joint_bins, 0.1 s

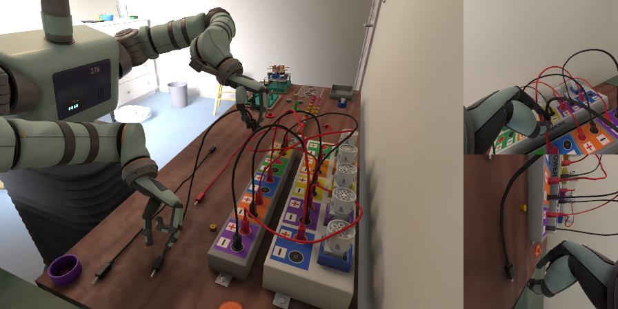R joints 100 67 -97 126 70 -115 104, 546 -269 59, 15 -68 -72, 98 17 5, 12, tips 12 22 104, 13 57 105, 5 36 62. L joints 114 49 -83 101 69 -68 124, 638 -18 197, 23 -41 -88, -97 -9 -21, 2, tips 13 -28 104, 13 -48 105, 6 -38 53. Torso joints 128. Base. Camera 798 -531 437, -33 79 -51, 93 38 -1

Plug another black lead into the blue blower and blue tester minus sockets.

125 124 125 126 127 122 132 40 128 128 128 128 128 128 128 128 128 128 128 128 128 128 128 128 2 128 128 128 128 128 128 128 128 128 128 128 128 128
